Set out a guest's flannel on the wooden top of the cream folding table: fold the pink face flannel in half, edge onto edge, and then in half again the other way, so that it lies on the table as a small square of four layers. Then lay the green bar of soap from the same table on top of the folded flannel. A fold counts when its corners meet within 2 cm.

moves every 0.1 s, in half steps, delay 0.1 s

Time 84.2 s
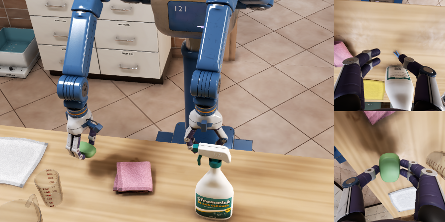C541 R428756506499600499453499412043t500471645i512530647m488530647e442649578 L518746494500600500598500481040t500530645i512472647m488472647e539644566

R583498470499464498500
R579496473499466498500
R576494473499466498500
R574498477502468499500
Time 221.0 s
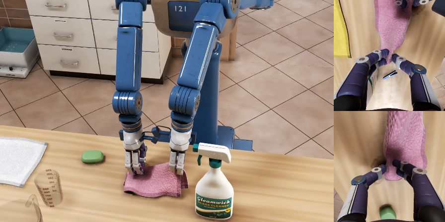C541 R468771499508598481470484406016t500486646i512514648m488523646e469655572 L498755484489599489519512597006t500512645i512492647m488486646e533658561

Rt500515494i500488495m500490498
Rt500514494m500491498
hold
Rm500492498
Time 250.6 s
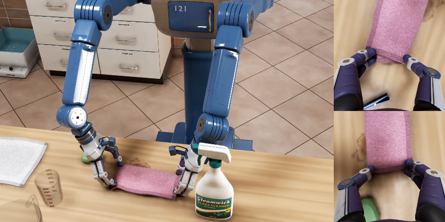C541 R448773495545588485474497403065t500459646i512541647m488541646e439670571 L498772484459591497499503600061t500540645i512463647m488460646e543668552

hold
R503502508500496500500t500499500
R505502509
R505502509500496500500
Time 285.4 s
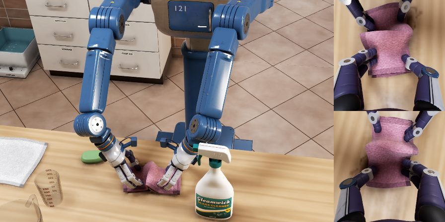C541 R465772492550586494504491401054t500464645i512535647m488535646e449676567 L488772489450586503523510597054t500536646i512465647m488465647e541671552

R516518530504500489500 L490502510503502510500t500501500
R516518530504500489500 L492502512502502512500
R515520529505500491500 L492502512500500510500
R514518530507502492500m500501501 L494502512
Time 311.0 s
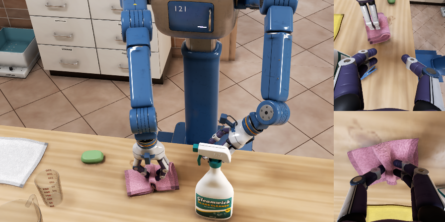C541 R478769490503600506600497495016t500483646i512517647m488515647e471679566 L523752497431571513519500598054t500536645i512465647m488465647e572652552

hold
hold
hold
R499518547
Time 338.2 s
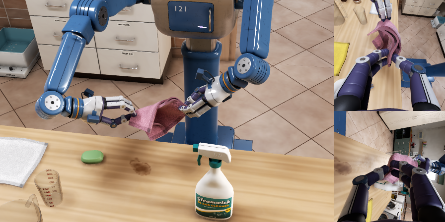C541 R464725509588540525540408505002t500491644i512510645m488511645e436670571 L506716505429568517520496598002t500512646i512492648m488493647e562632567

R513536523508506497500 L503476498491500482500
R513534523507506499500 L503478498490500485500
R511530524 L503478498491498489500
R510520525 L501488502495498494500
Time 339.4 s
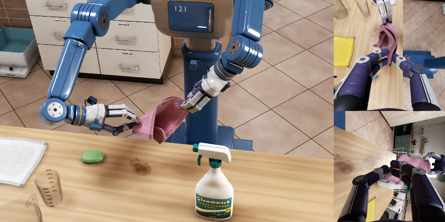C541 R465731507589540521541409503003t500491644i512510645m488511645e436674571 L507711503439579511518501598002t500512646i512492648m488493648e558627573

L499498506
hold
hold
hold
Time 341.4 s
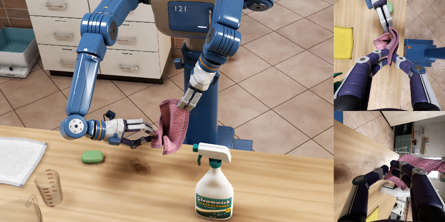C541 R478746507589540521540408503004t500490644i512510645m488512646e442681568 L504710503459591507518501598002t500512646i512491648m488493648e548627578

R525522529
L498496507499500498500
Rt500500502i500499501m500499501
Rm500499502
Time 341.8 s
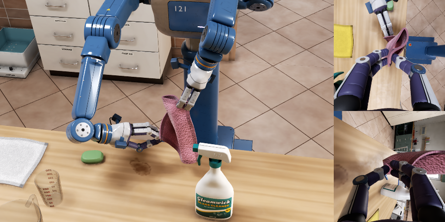C541 R481749506589540521540408503001t500492643i512510645m488510645e445683567 L504710503463593506518501598002t500512646i512491648m488493648e546627579

Rt500501502i500498501m500498501
R509510534509502498500t500503501i500497501m500497501
R509510534t500504500i500496500m500495500
Rt500502500i500496500
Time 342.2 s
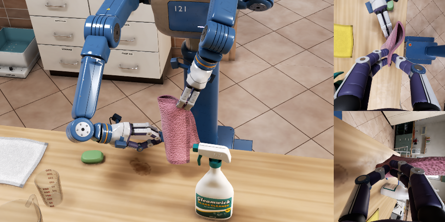C541 R481749506589540521540409503000t500493645i512508647m488508647e444683567 L504710503463593506518501598002t500512646i512491648m488493648e545627579

Rt500501499i500499499m500499499 L501498507
R503508533t500496500i500505500m500505500
R500508533t500485500i500514500m500515500
R500508533t500478501i500521501m500520501
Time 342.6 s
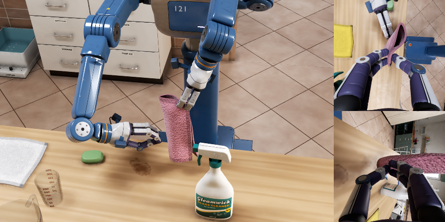C541 R480748506589540521540409503000t500493645i512508646m488508646e444683567 L504710503463593506518501598002t500512646i512491648m488493648e545627579

R500508533t500480500i500518500m500518500
R500506533i500512500
R499506531509502498500
R488498530509508498500
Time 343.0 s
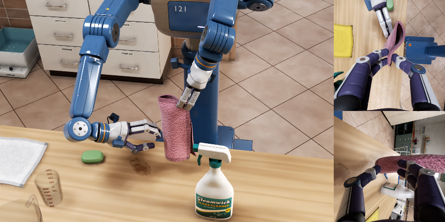C541 R479748506589540521540409503038t500472645i512527646m488526647e444683567 L504710503463593506518501598002t500512646i512491648m488493648e545627579

R474490528506512498500
R459480525506518498500
R449474523504522499500
R442470520504522499500
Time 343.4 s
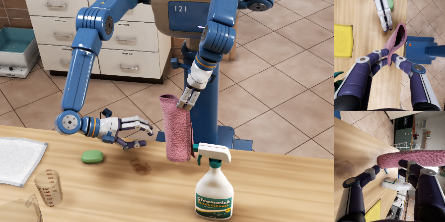C541 R471743506591540512540409500040t500471645i512528646m488528647e439677569 L504710503463593506518501598002t500512646i512491648m488493648e545627579

R441470516503522500500
R450474514503520500500
R462478513503516500500
R477486510502510499500
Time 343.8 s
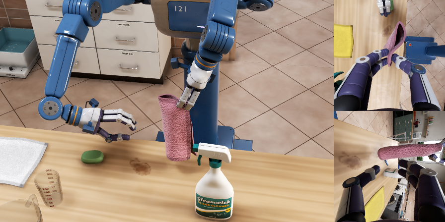C541 R460737506591540499540409494040t500471645i512528646m488528647e431668574 L504710503463593506518501598002t500512646i512491648m488493648e545627579

R492494509
hold
hold
hold
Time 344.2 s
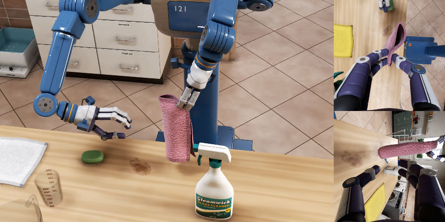C541 R458736506592540496540408493040t500471645i512528646m488528647e428666576 L504710503463593506518501598002t500512646i512491648m488493648e545627579

hold
hold
hold
hold
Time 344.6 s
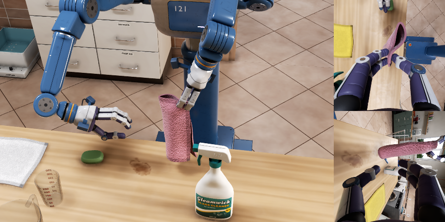C541 R458736506592540496540408493040t500471645i512528646m488528647e428666576 L504710503463593506518501598002t500512646i512491648m488493648e545627579

R502500509
hold
hold
hold
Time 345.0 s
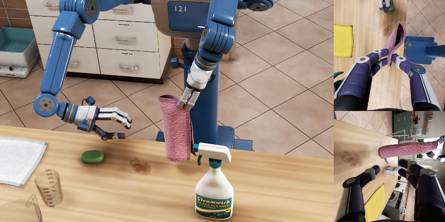C541 R458736506592540496540408493040t500471645i512528646m488528647e428666576 L504710503463593506518501598002t500512646i512491648m488493648e545627579

hold
hold
hold
R502492509507506502500t500498500i500502500m500502500
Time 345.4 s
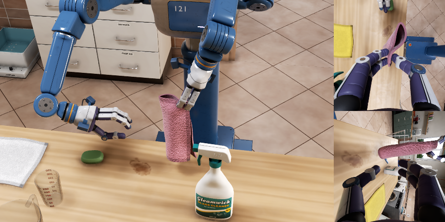C541 R458736506592540496540408493040t500471645i512528646m488528647e428666576 L504710503463593506518501598002t500512646i512491648m488493648e545627579

R506486511514512504500
R507480512519516505500m500502500
R507476512524518504500
R506474511524520504500
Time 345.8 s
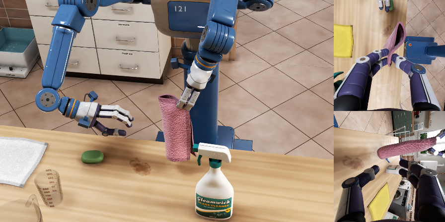C541 R459734507590543493541411480043t500469645i512530647m488529647e429661577 L504710503463593506518501598002t500512646i512491648m488493648e545627579

R507474509524520504500
R507476509524520504500
R507476509527520504500
R506476511527520504500
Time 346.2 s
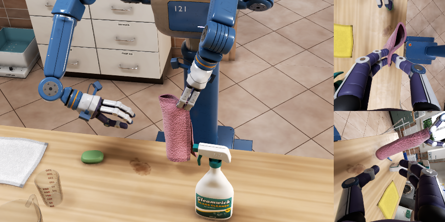C541 R460729508588547489539417460044t500469645i512530647m488530647e429653581 L504710503463593506518501598002t500512646i512491648m488493648e545627579

R506474511525520506500
R509476511525520506500
R510476510524520504500
R510476510524520504500
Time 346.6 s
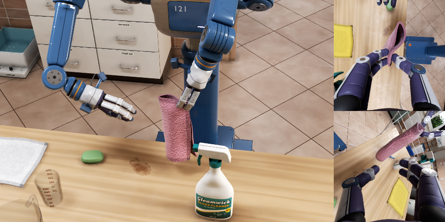C541 R462725509584552486535428440044t500469645i512530647m488530647e430645585 L504710503463593506518501598002t500512646i512491648m488493648e545627579

R509474508524520504500
R512476508527518504500
R513478510527518504500
R516478508524520504500
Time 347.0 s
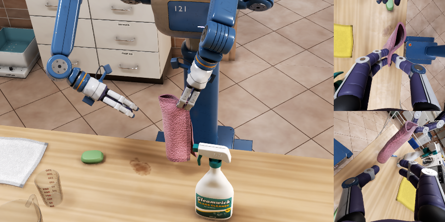C541 R464721510580557485527441424044t500469645i512530647m488530647e433639588 L504710503463593506518501598002t500512646i512491648m488493648e545627579

R518476506524520504500
R519476508524520504500
R522476508524518504500
R525478509525518503500
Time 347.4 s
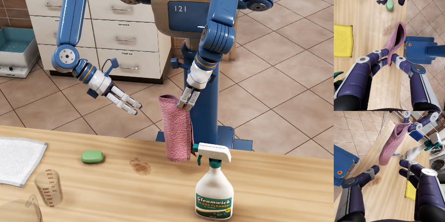C541 R467717511576563484517456412044t500469645i512530647m488530647e438634591 L504710503463593506518501598002t500512646i512491648m488493648e545627579

R528478506527520504500
R529478505525520506500
R532478505524520504500
R535480505525520503500
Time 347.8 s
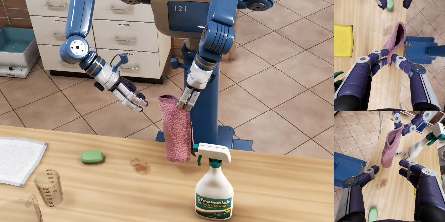C541 R473713511572568486506473404044t500469645i512530647m488530647e445630593 L504710503463593506518501598002t500512646i512491648m488493648e545627579

R535480505525520503500
R534480504524518504500
R531478504524518504500
R528482503520514502500
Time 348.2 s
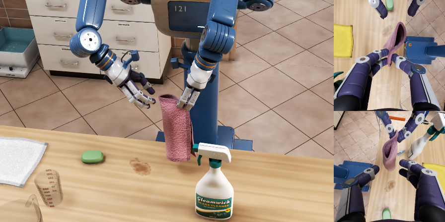C541 R479709511568573488493491401044t500469645i512530647m488530647e453627594 L504710503463593506518501598002t500512646i512491648m488493648e545627579

R521486504514510502500
R512492506 L499498506
R505496506503502500500
hold
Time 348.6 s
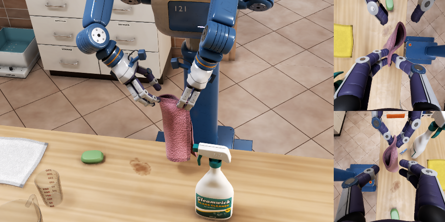C541 R483707511566575491486500401044t500469645i512530647m488530647e458626594 L504710503463593506518501598002t500512646i512491648m488493648e545627579

hold
R508506504
R518516504
R522522503
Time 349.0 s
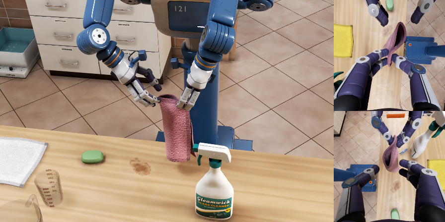C541 R484708511566575491486500401044t500469645i512530647m488530647e458626594 L504710503463593506518501598002t500512646i512491648m488493648e546627579

R522522503
R521520504
R518516504
R511508504
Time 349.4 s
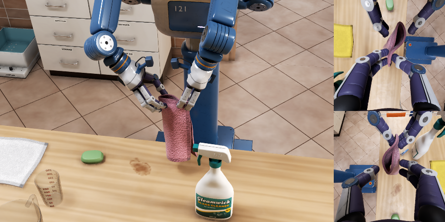C541 R488713511566575491486500401044t500469645i512530647m488530647e462628592 L504710503463593506518501598002t500512646i512491648m488493648e546627579

R507502505
hold
hold
hold
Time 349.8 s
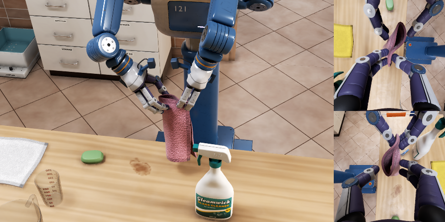C541 R489714511566574491486500401044t500469645i512530647m488530647e463629591 L504710503463593506518501598002t500512646i512491648m488493648e545627579

hold
hold
Rt500505500i500495500m500495500
hold
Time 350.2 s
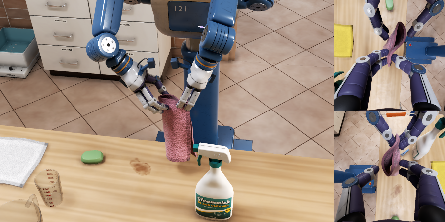C541 R489714511566574491486500401044t500469645i512530647m488530647e463628591 L504710503463593506518501598002t500512646i512491648m488493648e545627579

Rm500495500
Rt500505500i500495500m500495500
Rt500505500i500495500m500495500
Ri500495500m500495500
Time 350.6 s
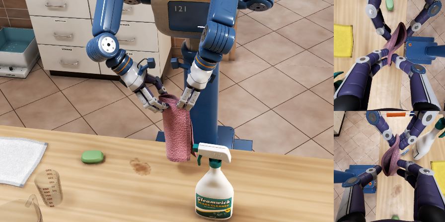C541 R489714511566574491486500401032t500475645i512524647m488524647e463628591 L504710503463593506518501598002t500512646i512491648m488493648e546627579

Rt500505500i500495500m500495500
Rt500505500i500495500m500495500
Ri500495500m500495500
Rt500505500i500495500m500495500
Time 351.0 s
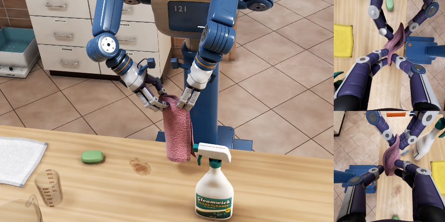C541 R489714511566574491486500401020t500481645i512518647m488518647e463628591 L504710503463593506518501598002t500512646i512491648m488493648e546627579

Rt500505500i500495500m500495500
Ri500495500m500495500
Rt500505500i500495500m500495500
Rt500505500i500495500m500495500
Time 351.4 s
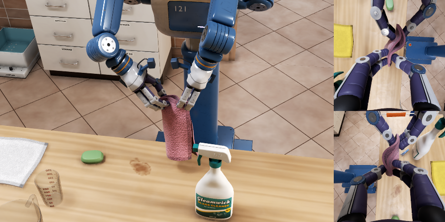C541 R489714511566574491486500401011t500486645i512514647m488513647e463628591 L504710503463593506518501598002t500512646i512491648m488493648e546627579

Rt500505500i500494500m500495500
Rt500505500i500493500m500494500
Rt500506499i500492499m500493499
Rt500502499i500491498m500493499
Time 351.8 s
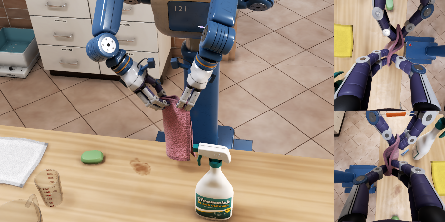C541 R489714511566574491486500401005t500488647i512511648m488510648e463628591 L504710503463593506518501598002t500512646i512491648m488493648e546627579

Ri500490498m500492499
Ri500495498m500491499
Rt500507497i500494497m500495497
Rt500511496i500492496m500493496
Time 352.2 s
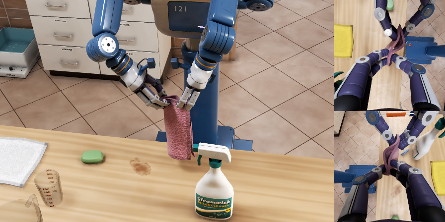C541 R489714511566574491486500401005t500486647i512509649m488506649e463628591 L504710503463593506518501598003t500512646i512491648m488493648e545627579

hold
hold
hold
hold
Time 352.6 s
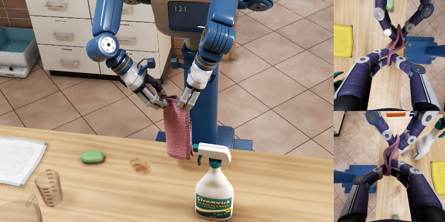C541 R489714511566574491486500401004t500488646i512509648m488507648e463628591 L504710503463593506518501598003t500512646i512491648m488493648e545627579

hold
hold
hold
hold
